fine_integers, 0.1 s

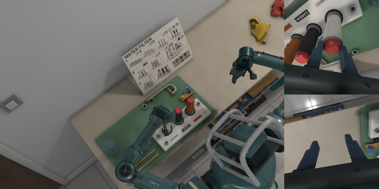R 361 -360 1063, 0 0 -100, 0 100 0, 54. L 452 67 1013, 17 -17 -97, 71 71 0, 33. Base. Camera -39 374 2393, 44 -20 -88, -62 -78 -13
36096,-35979,106270,-25,31372,-29,5427,45194,6665,101316,11101,26905,-1373,3284,0,0,0

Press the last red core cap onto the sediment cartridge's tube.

36080,-35979,106248,-27,31373,-30,5427,45196,6664,100716,11105,26919,-1372,0,-11,16,0
